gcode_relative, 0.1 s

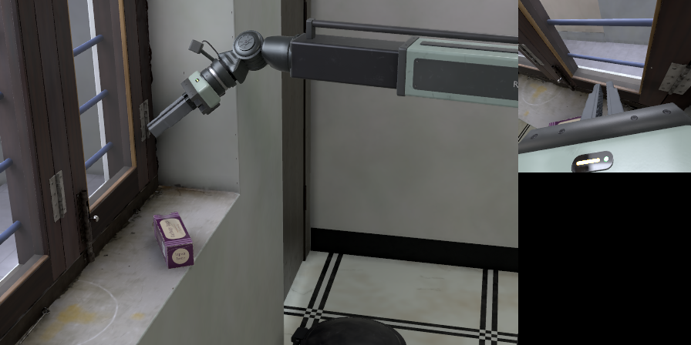R 158 -889 213, 50 -65 -57, -79 -61 0, 10. Camera 1628 -25 820, -85 -36 -39, -39 92 -2

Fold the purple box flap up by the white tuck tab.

G91 G1 X-0.3 Y0.2 Z-7.0 A-0.8 B-0.6 C0.0 S10.3
